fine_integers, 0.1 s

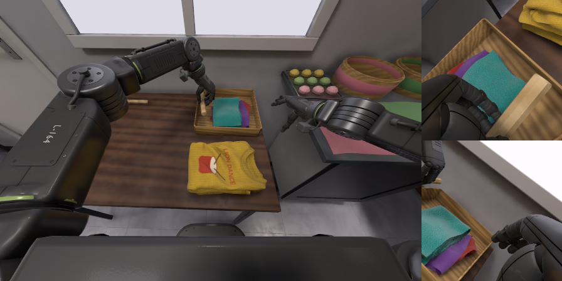R 475 -232 928, 31 20 -93, 92 17 34, 81, tips 12 -10 103, 18 88 105, 3 89 106, -11 90 102, -24 88 86. L 611 31 878, 1 26 -96, 4 96 26, 14, tips 13 -24 104, 19 -52 105, 2 -50 105, -11 -47 101, -23 -47 92. Base. Head 0 54. Camera 127 -1 1267, 59 0 -81, 0 -100 0
47450,-23167,92778,18774,23104,5358,8060,1227,-1035,10308,1760,8789,10465,291,8944,10580,-1070,8987,10194,-2402,8773,8586,61090,3078,87760,585,31060,4161,1415,1324,-2429,10443,1925,-5163,10546,229,-5046,10531,-1069,-4730,10121,-2300,-4663,9165,0,0,0,16,9408

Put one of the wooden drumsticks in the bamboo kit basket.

47456,-23167,92770,18769,23103,5342,8060,1237,-1019,10382,1762,8929,10395,297,8963,10577,-1061,8915,10213,-2409,8792,8594,61185,3075,87288,1178,30651,4132,0,1575,-5223,9329,1683,-3481,9869,311,-4274,10163,-1054,-4591,10082,-2310,-4746,9166,-6,1,0,45,9404
